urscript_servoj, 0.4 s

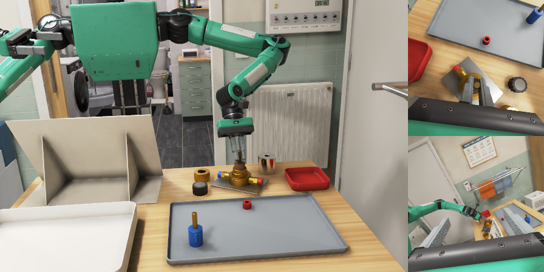R joints 41 39 -19 112 -66 60 -24, 559 -124 472, 13 99 -7, 96 -14 -23, 110. L joints 46 70 -70 112 -143 54 61, 583 405 98, 56 5 -83, 10 -100 0, 11. Torso joints 770. Base. Camera 1676 222 551, -94 6 -32, 8 100 -4
servoj([0.7193, 0.6722, -0.3318, 1.9522, -1.1565, 1.0550, -0.4257]) # right
rq_move(0) # right
servoj([0.8011, 1.2161, -1.2291, 1.9462, -2.4921, 0.9500, 1.0693]) # left
rq_move(229) # left
set_torso([0.770])
set_base([0.000, 0.000, 0.0000])

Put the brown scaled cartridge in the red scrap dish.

servoj([0.7205, 0.6719, -0.3322, 1.9521, -1.1568, 1.0550, -0.4248]) # right
servoj([0.8691, 1.2495, -1.2356, 1.9918, -2.4282, 0.9920, 1.0480]) # left
rq_move(255) # left
set_base([0.000, 0.000, 0.0002])
